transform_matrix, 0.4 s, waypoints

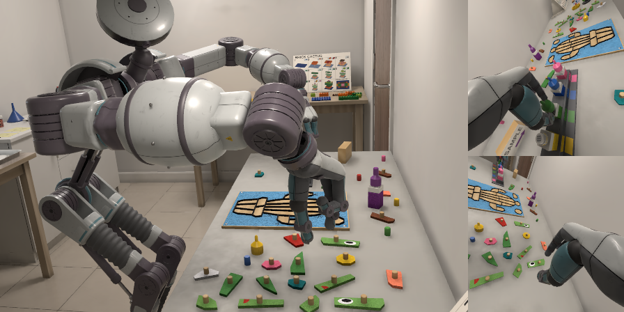R 743 -675 193, 0 0 -100, 62 78 0, 25, tips 21 26 154, 23 89 155, 9 54 93. L 674 204 102, 0 1 -100, -56 83 1, 20, tips 22 -30 153, 23 -86 155, 9 -54 93. Base. Camera 766 -1417 557, -21 93 -29, 98 20 -8
right matrix: -0.783 0.622 0.002 0.743 0.622 0.783 0.004 -0.675 0.001 0.005 -1.000 0.193; gripper: 0.025; thumb: 0.021 0.026 0.154; index: 0.023 0.089 0.155; middle: 0.009 0.054 0.093
left matrix: -0.828 -0.560 0.001 0.674 -0.560 0.828 0.010 0.204 -0.007 0.007 -1.000 0.102; gripper: 0.020; thumb: 0.022 -0.030 0.153; index: 0.023 -0.086 0.155; middle: 0.009 -0.054 0.093
base: 0.000 0.000 0.000

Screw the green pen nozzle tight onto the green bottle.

right matrix: -0.783 0.622 0.002 0.743 0.622 0.783 0.004 -0.675 0.000 0.004 -1.000 0.193; thumb: 0.021 0.026 0.153
left matrix: -0.484 -0.875 0.004 0.672 -0.875 0.484 0.005 0.204 -0.007 -0.001 -1.000 0.103; index: 0.022 -0.086 0.155; middle: 0.009 -0.055 0.092
